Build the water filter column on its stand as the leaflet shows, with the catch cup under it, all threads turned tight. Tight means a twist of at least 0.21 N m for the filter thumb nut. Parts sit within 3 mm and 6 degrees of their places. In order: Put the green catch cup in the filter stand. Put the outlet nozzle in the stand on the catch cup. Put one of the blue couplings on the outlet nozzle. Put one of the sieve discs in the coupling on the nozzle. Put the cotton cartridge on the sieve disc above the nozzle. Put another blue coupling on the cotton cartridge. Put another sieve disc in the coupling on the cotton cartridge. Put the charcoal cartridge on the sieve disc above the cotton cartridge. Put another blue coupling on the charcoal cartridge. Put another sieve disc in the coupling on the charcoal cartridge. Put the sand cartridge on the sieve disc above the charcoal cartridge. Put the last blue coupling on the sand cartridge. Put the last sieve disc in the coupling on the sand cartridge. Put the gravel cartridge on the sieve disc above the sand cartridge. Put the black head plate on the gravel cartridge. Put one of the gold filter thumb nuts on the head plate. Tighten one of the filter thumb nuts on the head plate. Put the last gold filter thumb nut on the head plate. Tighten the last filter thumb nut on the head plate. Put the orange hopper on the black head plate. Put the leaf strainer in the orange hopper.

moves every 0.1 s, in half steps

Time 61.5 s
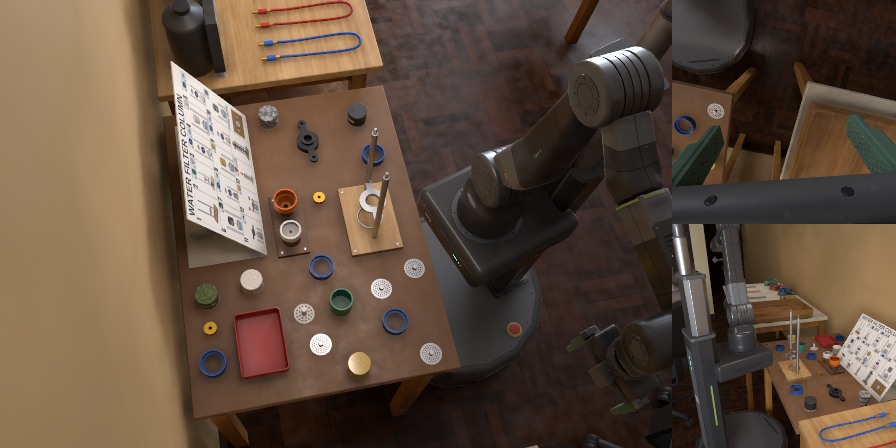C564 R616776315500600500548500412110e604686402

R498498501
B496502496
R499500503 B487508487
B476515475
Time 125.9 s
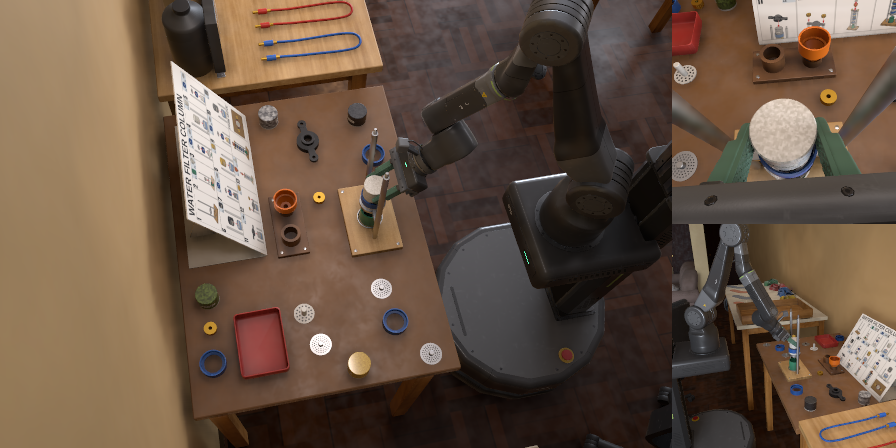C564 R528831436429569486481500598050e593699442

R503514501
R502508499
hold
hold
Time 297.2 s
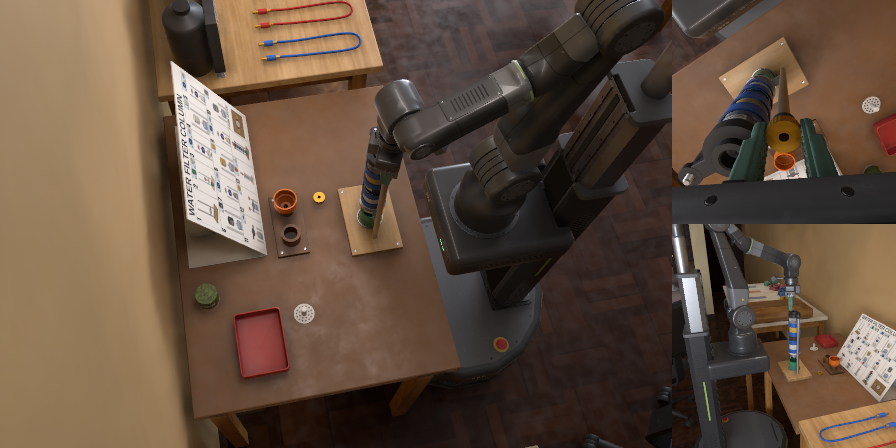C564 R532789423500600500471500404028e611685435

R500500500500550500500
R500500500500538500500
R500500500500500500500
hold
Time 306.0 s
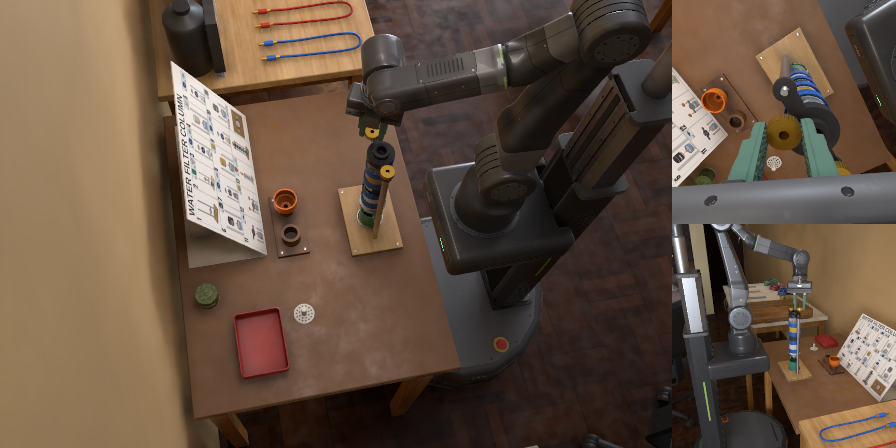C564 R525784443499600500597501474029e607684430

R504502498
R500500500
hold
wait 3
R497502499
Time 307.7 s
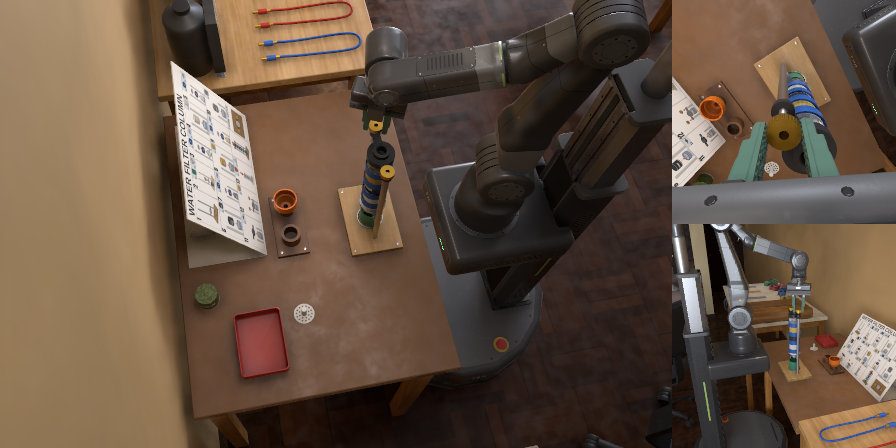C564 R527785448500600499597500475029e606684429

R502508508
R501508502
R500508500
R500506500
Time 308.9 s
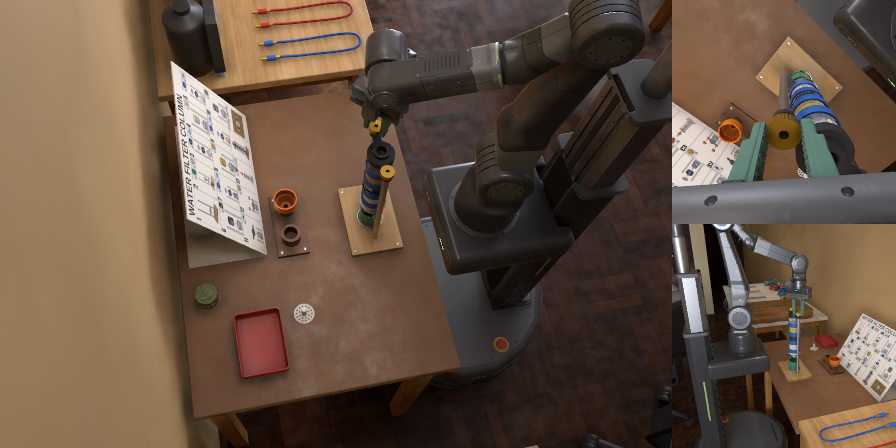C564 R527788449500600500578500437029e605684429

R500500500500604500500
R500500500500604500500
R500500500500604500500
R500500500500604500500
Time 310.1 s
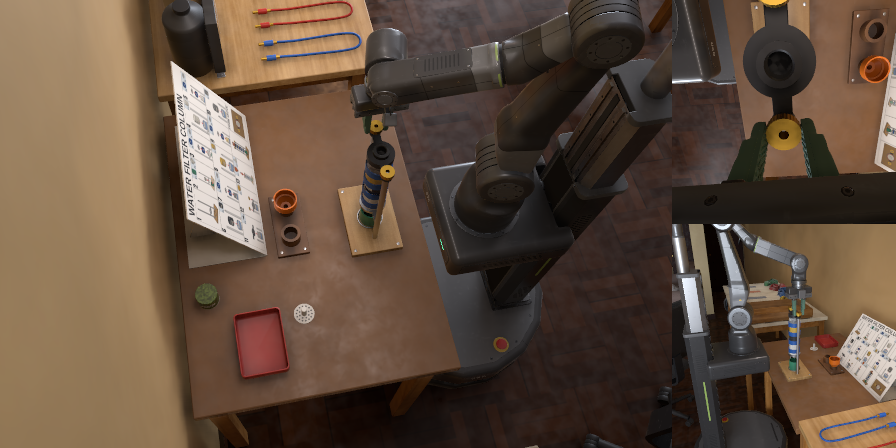C564 R527788450500600500401500488029e605684429

R501500497500604500500
R501500497500604500500
R501500497500604500500
R500500496500604500500
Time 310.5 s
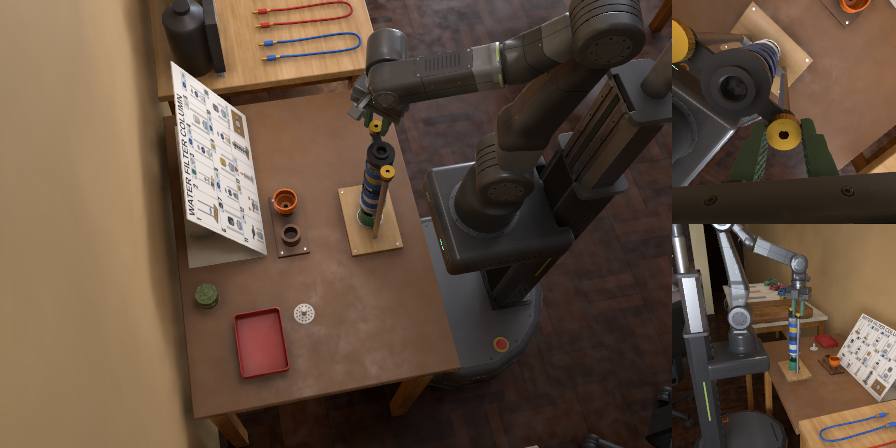C564 R527788450500600500421500562029e605684429

R500500496500604500500
R498500496500604500500
R498502496500596500510
R498502496500560500509
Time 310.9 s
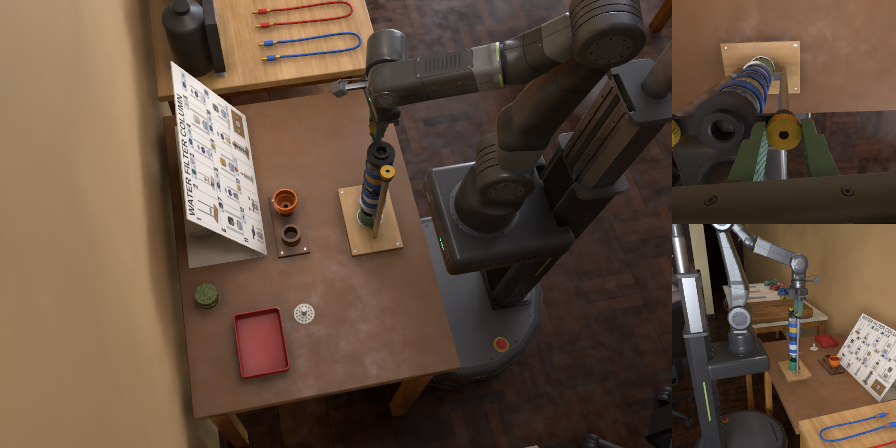C564 R527788450500600500481500598029e605684429

R499500498500522500500
hold
hold
hold
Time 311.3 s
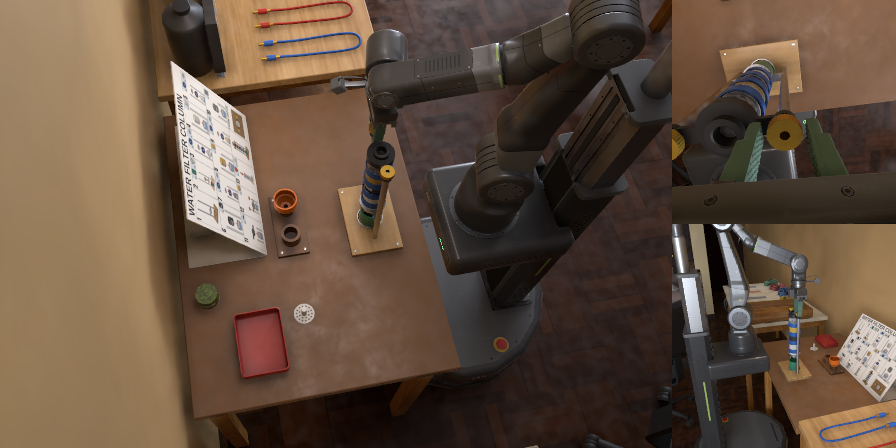C564 R527788450500600500485500599038e605684429

R500500500500492500500
R500500500500456500500
R499500498500418500500
R499500498500400500500
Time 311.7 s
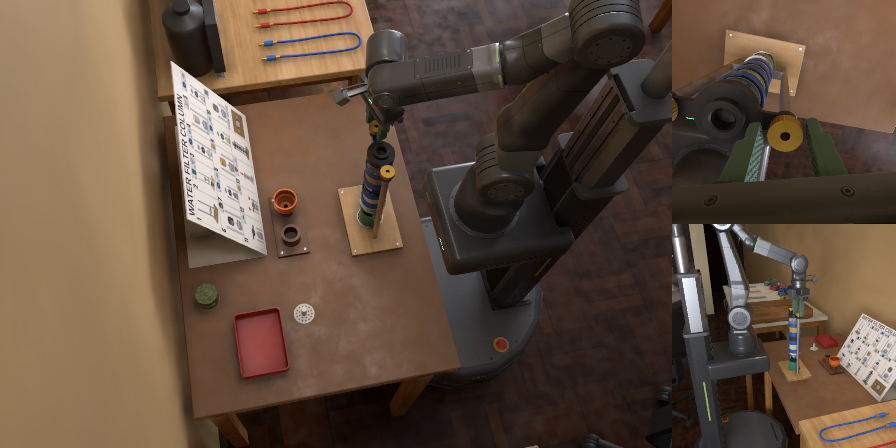C564 R527788449500600500447500585038e605684429

R500500500500396500500
R500500500500396500500
R500500500500396500500
R500500500500396500500
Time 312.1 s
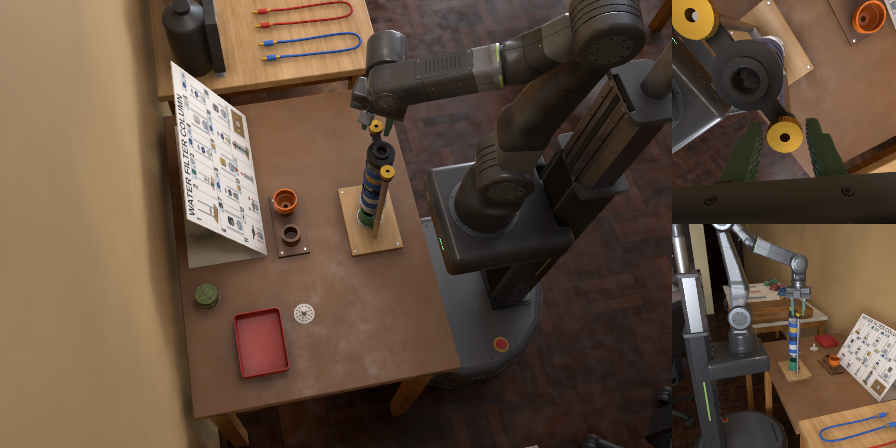C564 R527788450500600500402500522038e605684429

R500500500500398500500
R500500500499398498500
R500500500499396498500
R500500500500396500500
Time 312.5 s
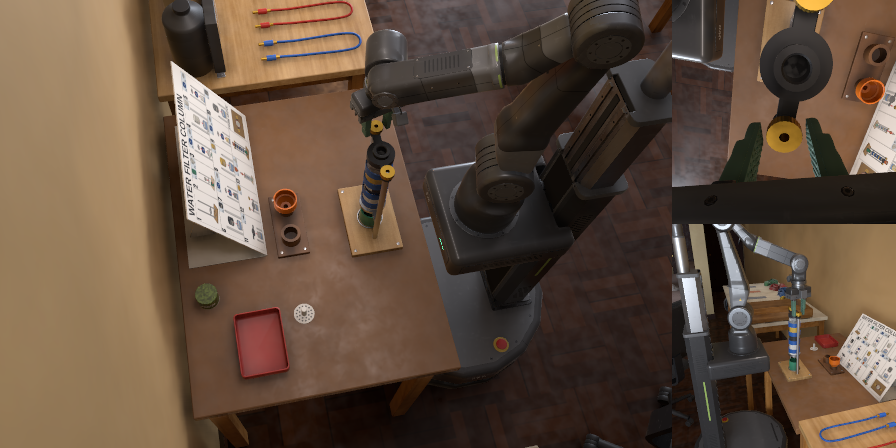C564 R527788450500600500415500447038e605684429

R500498500500396500500
R499498498500396500500
R499500498500396500500
R500500500500396500500
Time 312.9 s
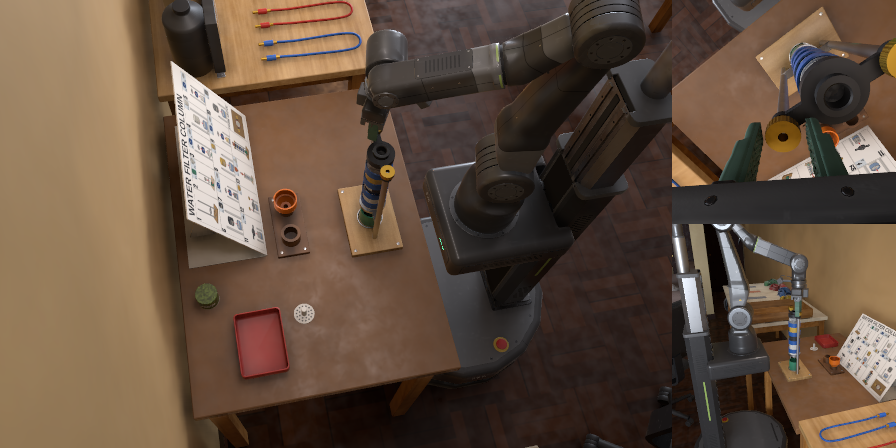C564 R527788450500600500477500403038e605684429

R500500500500396500500
R500500500500396500500
R500500500500396500500
R500500500500398500500
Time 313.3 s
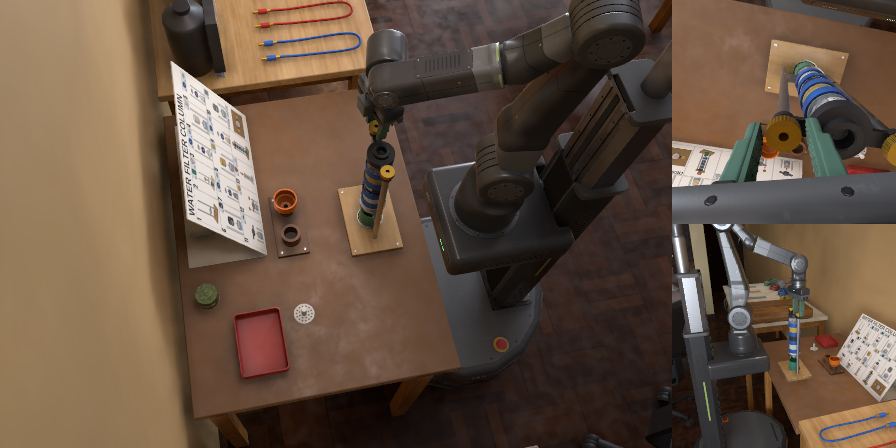C564 R527788450500600500552500415038e605684429

R500500500500398500500
R500500500500396500500
R500500500500396500500
R499500498500396500500
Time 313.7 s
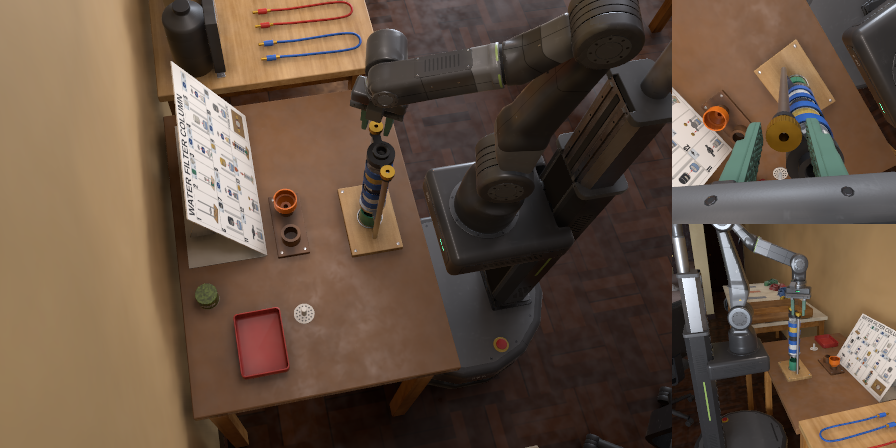C564 R527788450500600500597500476038e605684429

R499500498500396500500
R500500500500396500500
R500500500500396500500
R500498500500396500500
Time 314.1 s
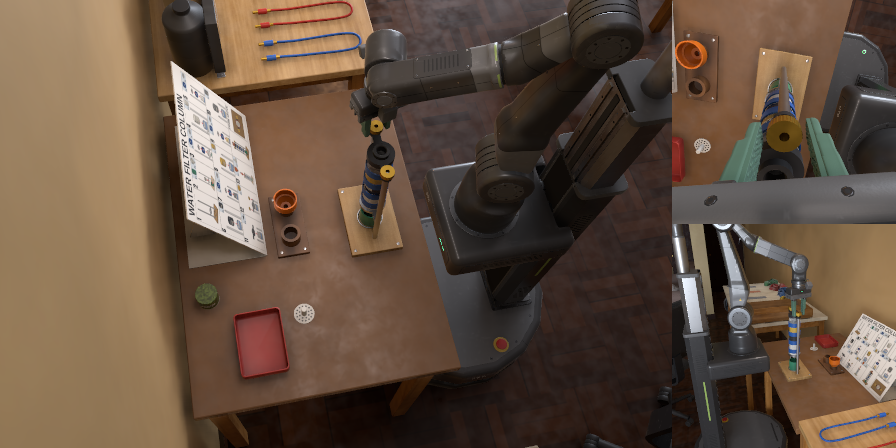C564 R527788450501600500586500552038e604684429

R500498500501396502500
R500500500501396502500
R502500499500404500500
R500500500500440500500
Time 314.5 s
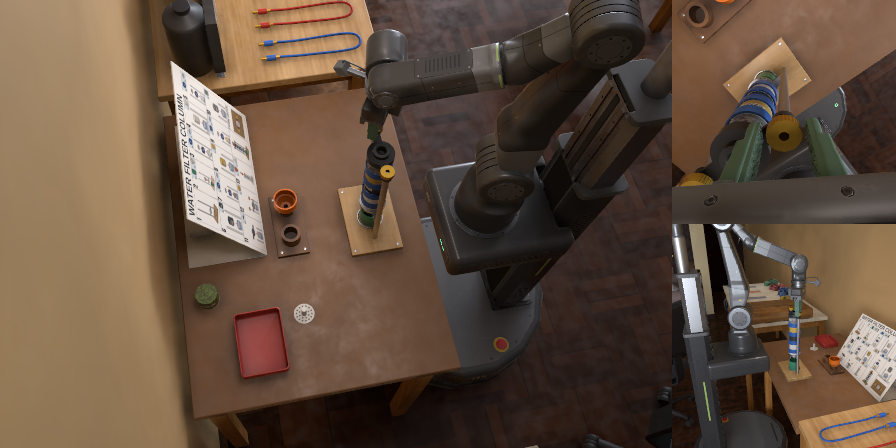C564 R527788450500600500530500595038e605684429

hold
hold
R499500498500500500482
hold
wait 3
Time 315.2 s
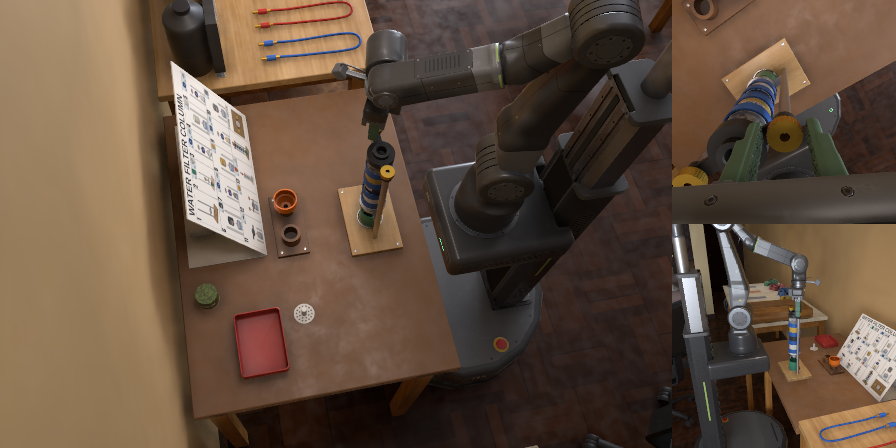C564 R527788450500600500527500596038e605684429

hold
hold
hold
hold
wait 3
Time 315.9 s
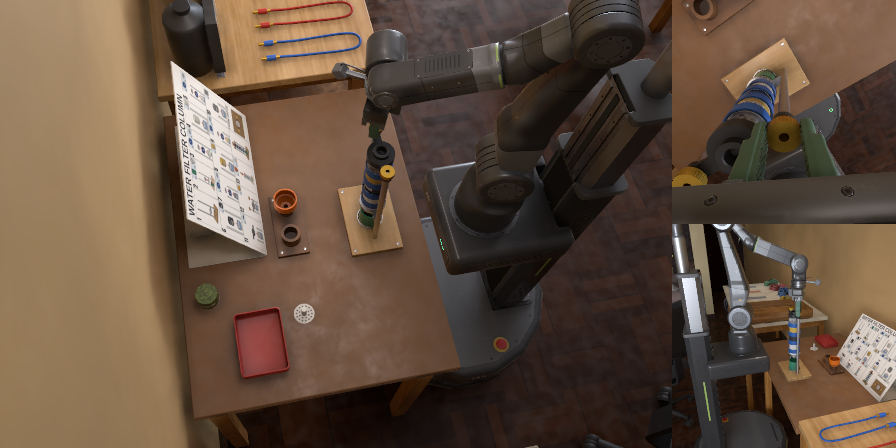C564 R527788450500600500527500596028e605684429

R502500499500544500500
R502500499500588500500
R501500497500602500500
R501500497500604500500
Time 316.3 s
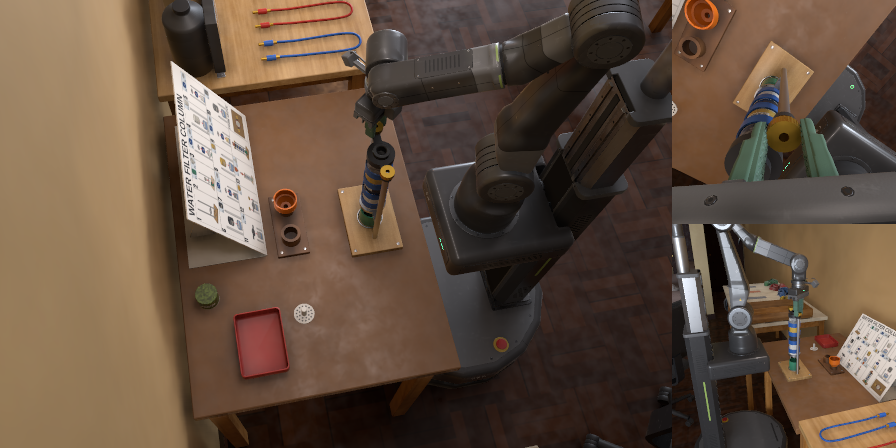C564 R527788450500600500570500571028e605684429

R501500497500604500500
R501500497500604500500
R499500498500604500500
R499500498500604500500
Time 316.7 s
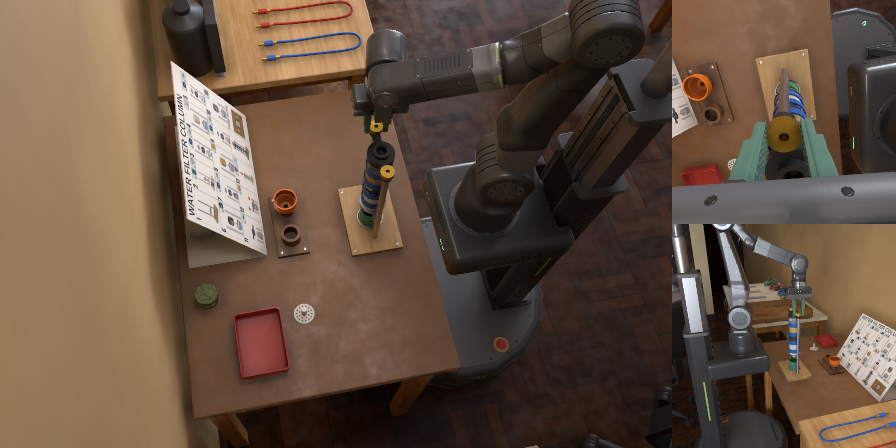C564 R527788450500600500600500500028e605684429

R499500498500604500500
R499500498500604500500
R499500498500604500500
R499500498500604500500
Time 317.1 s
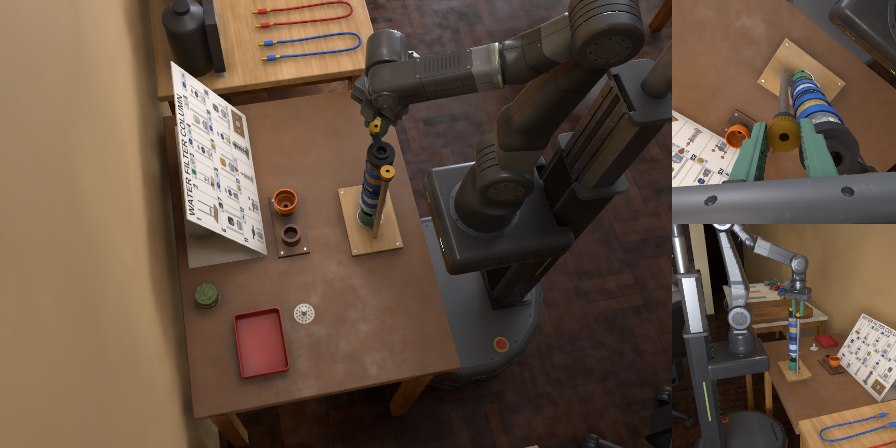C564 R527788450500600500571500430028e604684429

R499500498500604500500
R499500498500602500500
R499500498500602500500
R499500498500604500500
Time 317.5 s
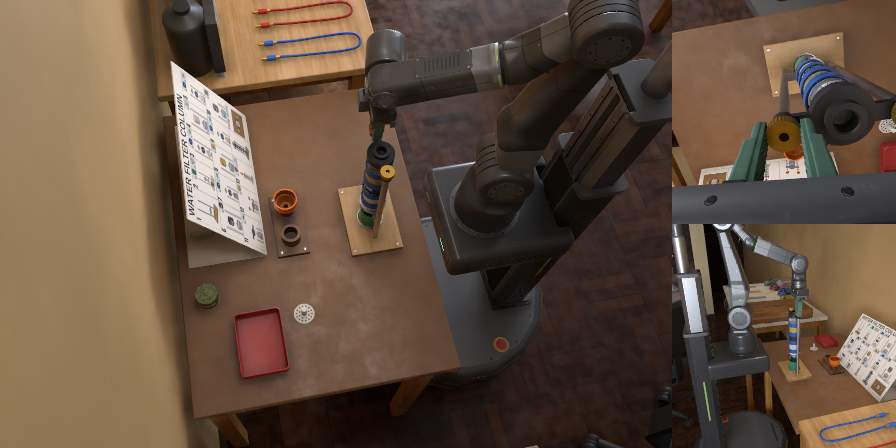C564 R527788450501600500502500400028e604684429

R499500498500604500500
R499500498500604500500
R499500498500604500500
R500500500500604500500
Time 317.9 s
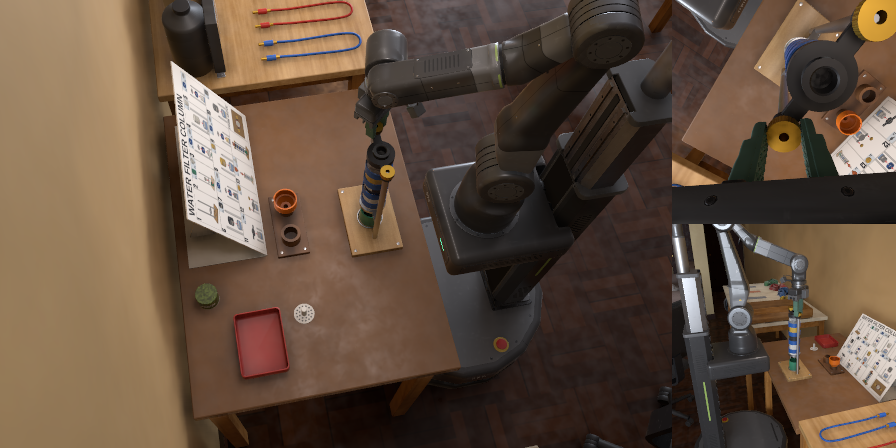C564 R527788450500600500431500428028e604684429

R500500500500604500500
R500500500500604500500
R500500500500604500500
R500500500502604499500
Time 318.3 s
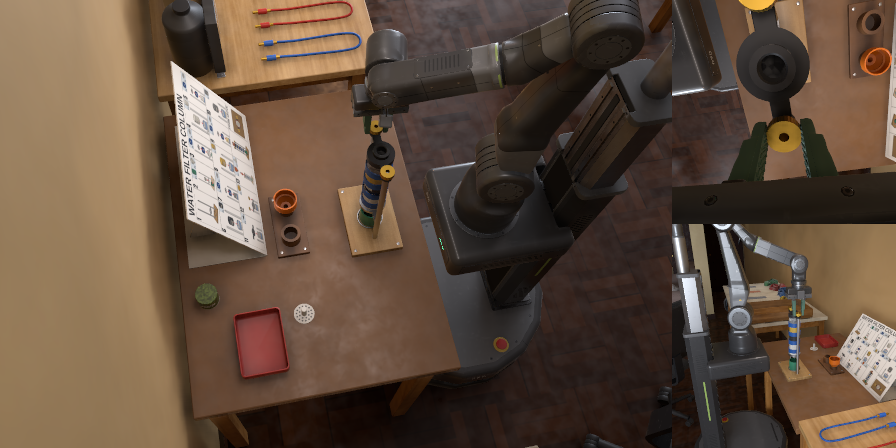C564 R527788450500600500400500498028e605684429

R500500500502604499500
R500500500500604500500
R500500500500604500500
R500500500500604500500
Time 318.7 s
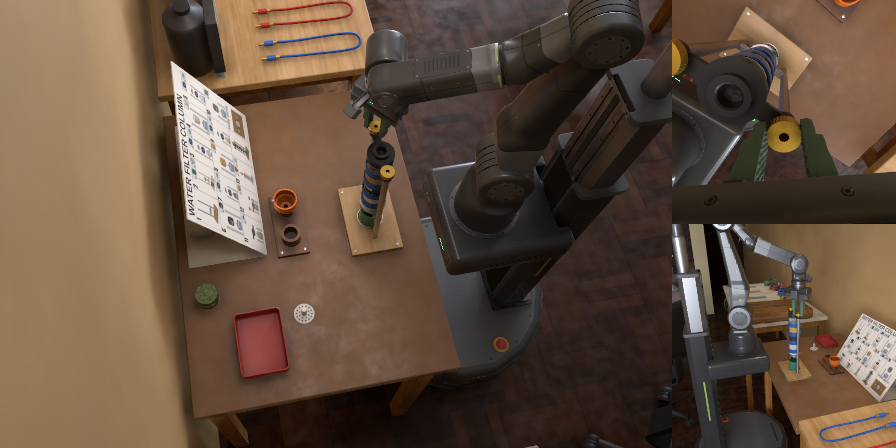C564 R527788450500600500428500569028e604684429

R500500500500604500500
R500500500500596500510
R500500500500560500500
R502500499500522500500
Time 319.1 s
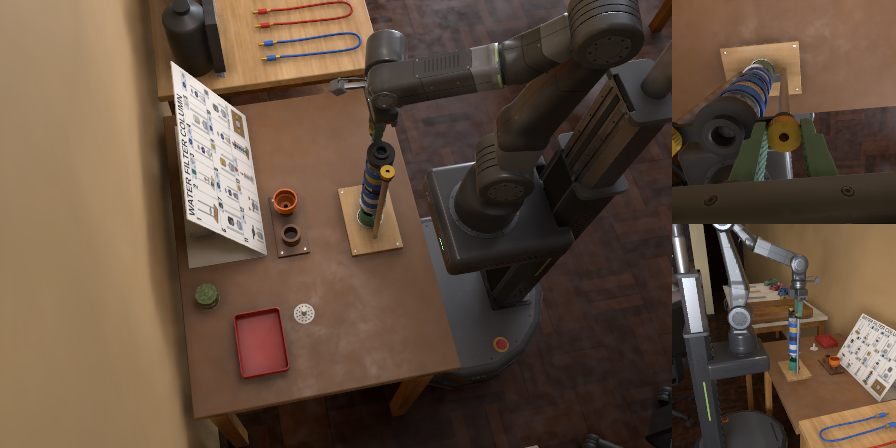C564 R527788450500600500484500599028e604684429

hold
hold
hold
R497500499500492500500
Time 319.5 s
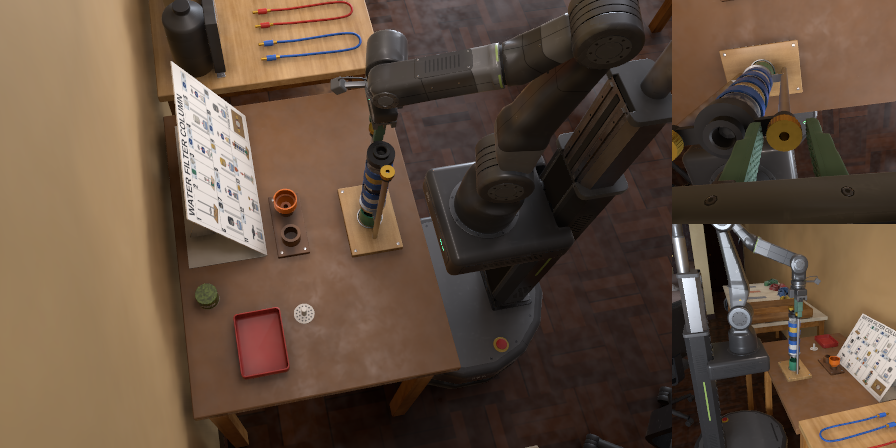C564 R527788450500600500485500599038e605684429

R497500499500456500500
R500500500500418500500
R502498499500400500500
R502498499500396500500
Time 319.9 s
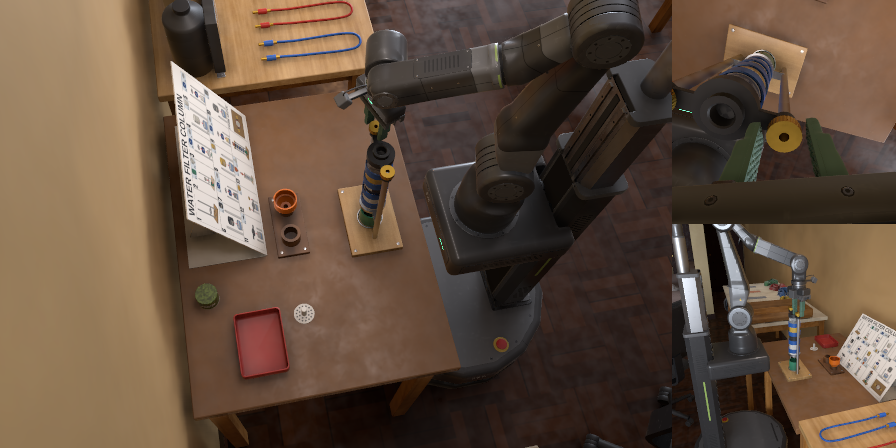C564 R527788450500600500439500579038e605684429

R500500500500396500500
R500500500500396500500
R500500500500396500500
R500500500500396500500
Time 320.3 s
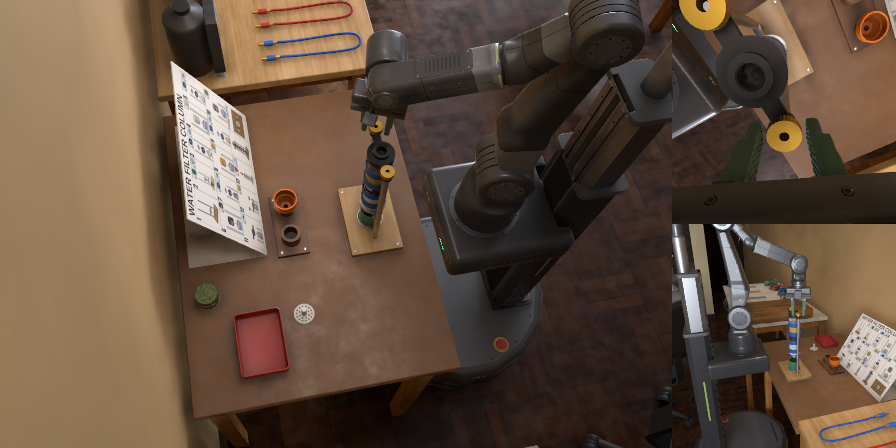C564 R527788450500600500401500512038e605684429

R500500500500398500500
R499500498500398500500
R499500498500396500500
R500500500500396500500
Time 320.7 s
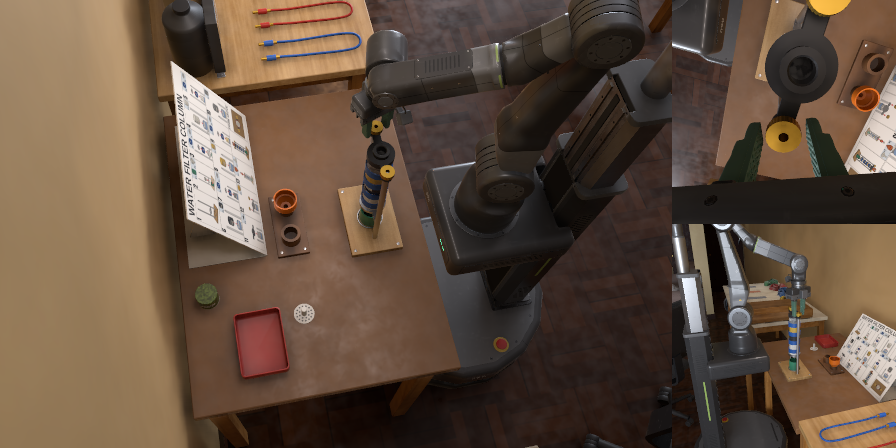C564 R527788450500600500421500439038e605684429

R500500500500396500500
R500500500500396500500
R500500500500396500500
R500500500500396500500
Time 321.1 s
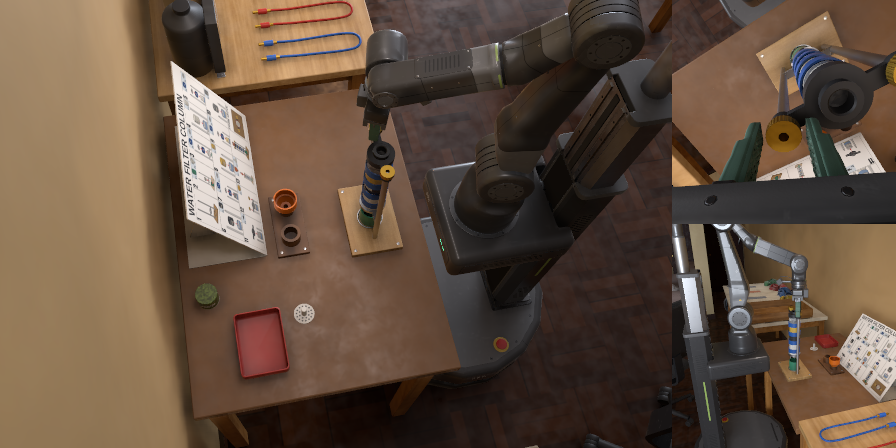C564 R527788450500600500487500401038e605684429

R500500500502396499500
R500500500502396499500
R499500498500396500500
R500498500500398500500
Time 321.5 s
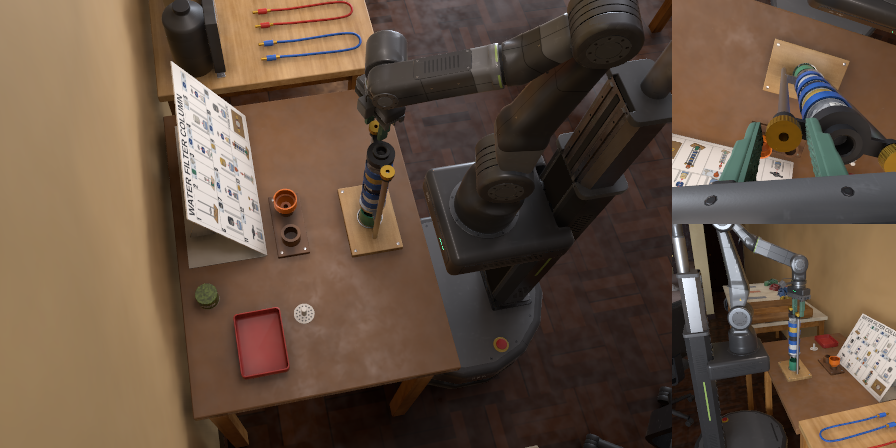C564 R527788450500600500561500420038e604684429

R500498500500398500500
R500500500500396500500
R500500500500396500500
R500500500500396500500
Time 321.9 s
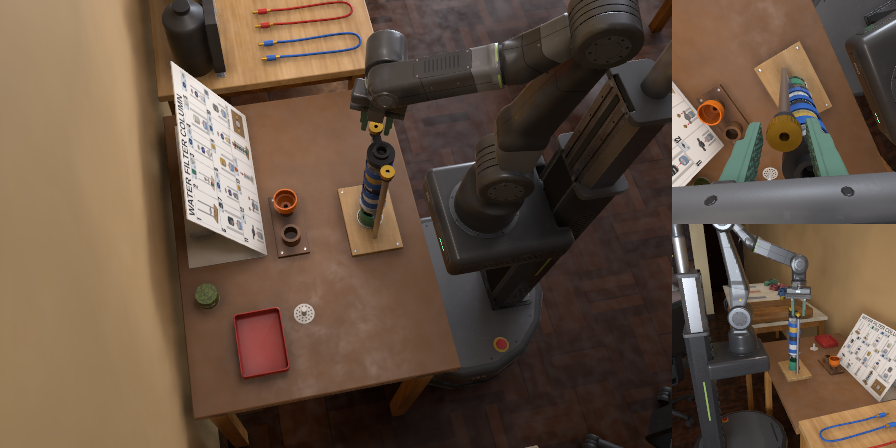C564 R527788450500600500599500486038e604684429

R500500500500396500500
R500500500500396500500
R501500497500396500500
R501500497500396500500
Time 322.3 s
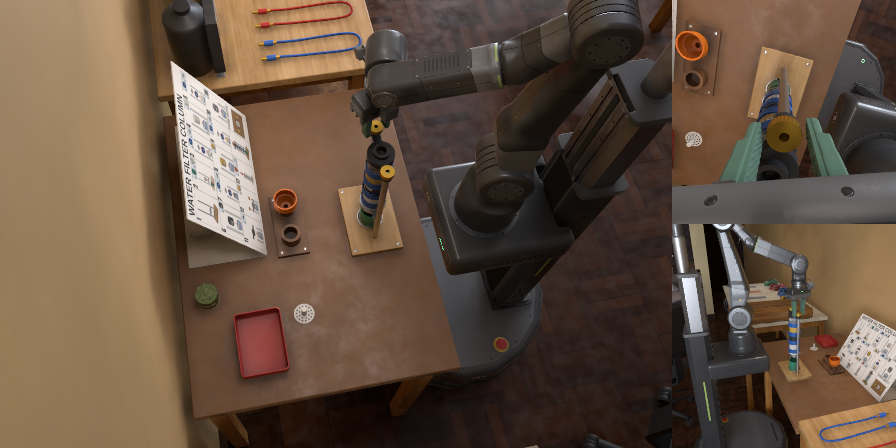C564 R527788450500600500580500560038e604684429

R500500500500396500500
R500500500500404500500
R500500500500440500500
hold
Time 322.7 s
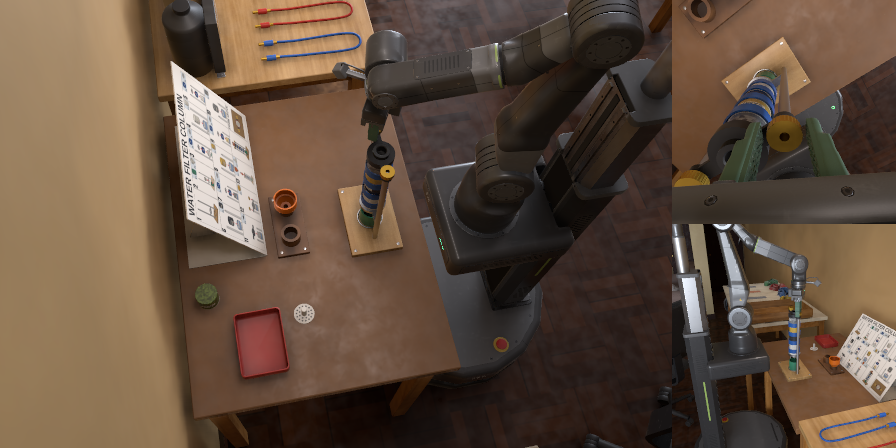C564 R527788450500600500528500596038e604684429

hold
R500498500500500500482
hold
hold
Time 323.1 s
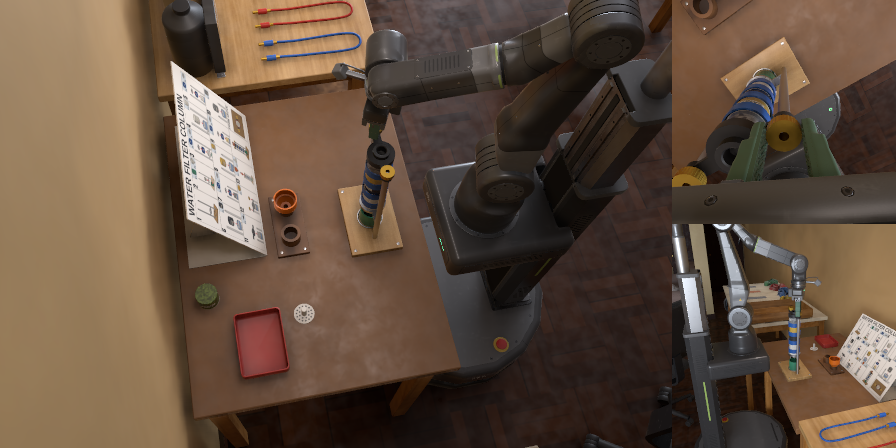C564 R527788450500600500526500596029e605684429

hold
hold
hold
R499500498500544500500
R499500498500588500500
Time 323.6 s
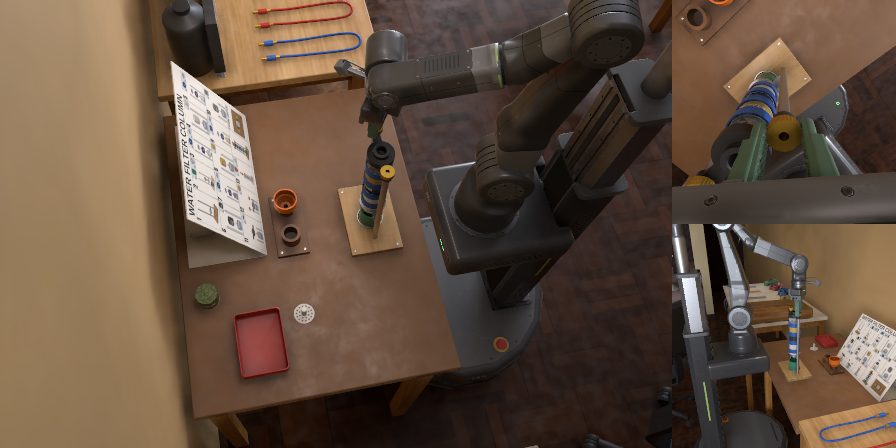C564 R527788450500600500547500588029e604684429

R500500500500602500500
R500500500500604500500
R500500500500604500500
R500500500500604500500
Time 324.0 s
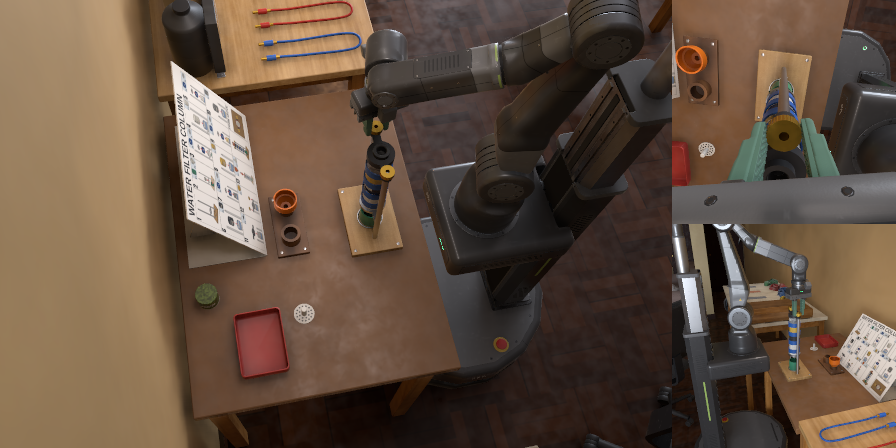C564 R527788450500600500596500530029e604684429

R500500500500604500500
R500500500500604500500
R500500500500604500500
R500500500500604500500
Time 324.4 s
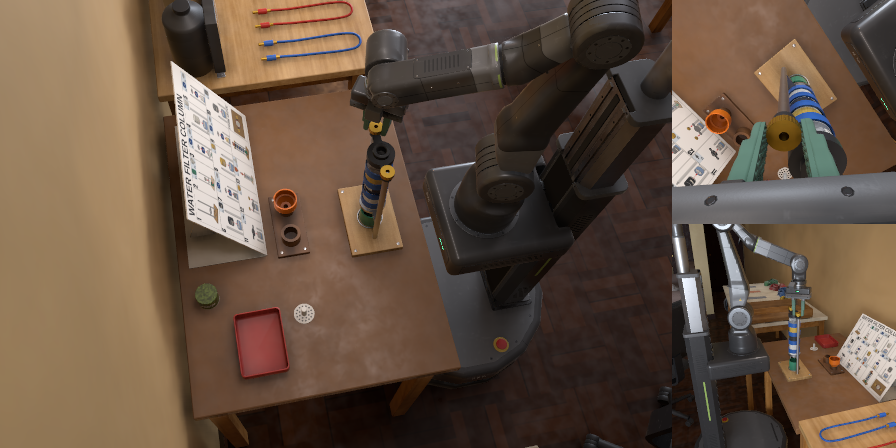C564 R527788450500600500589500453029e604684429

R500500500500604500500
R500500500500604500500
R500500500500604500500
R500500500500604500500
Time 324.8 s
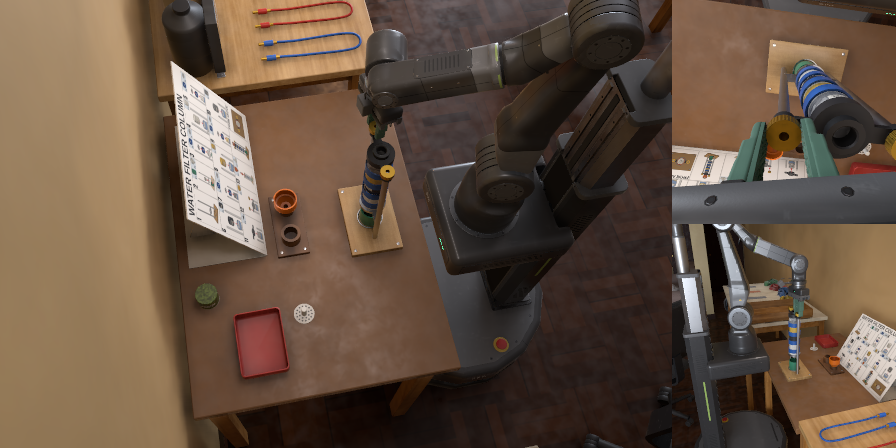C564 R527788450500600500530500405029e604684429

R500500500500604500500
R500500500500604500500
R500500500500602500500
R500500500500602500500
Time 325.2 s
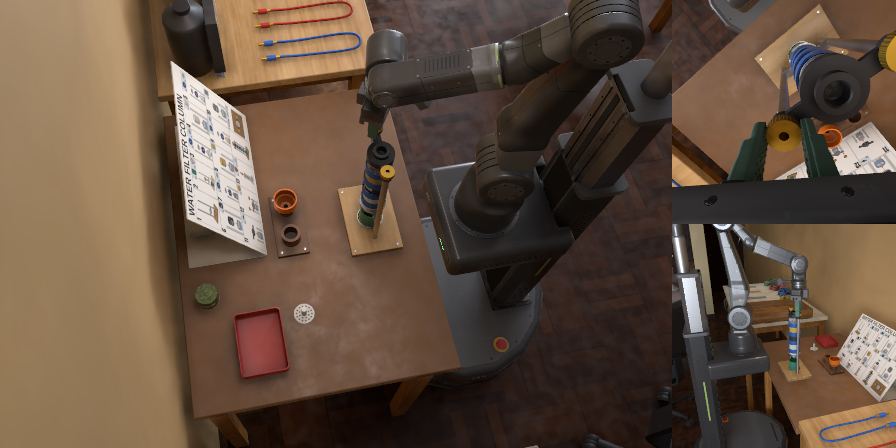C564 R527788450500600500455500411029e605684429

R500500500500604500500
R500500500500604500500
R499500498500604500500
R499500498500604500500
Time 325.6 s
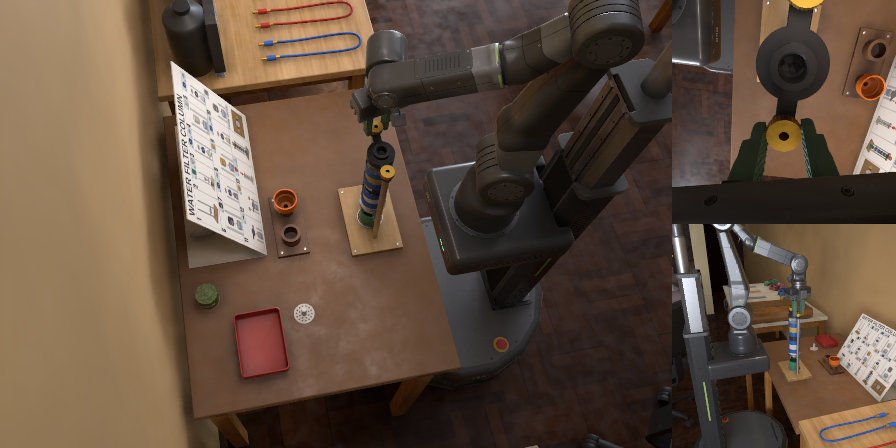C564 R527788450500600500405500469029e605684429

R499500498500604500500
R499500498500604500500
R499500498500604500500
R499500498500604500500
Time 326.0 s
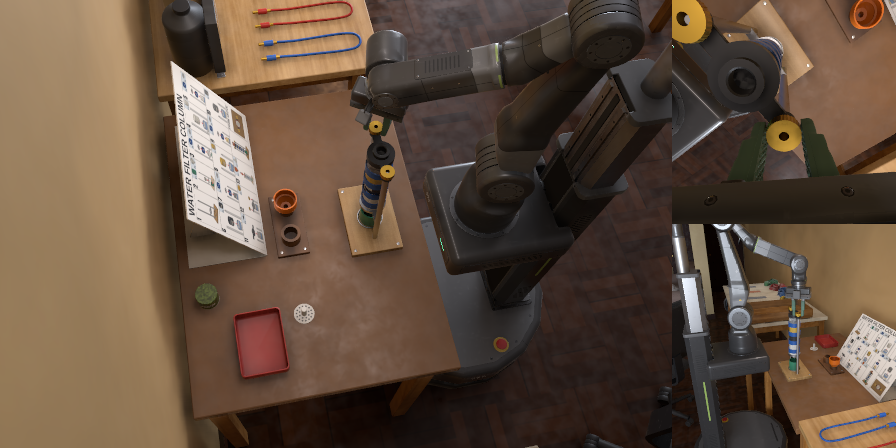C564 R527788450500600500411500545029e604684429

R499500498500604500500
R499500498500604500500
R499500498500604500500
R499500498500596500510
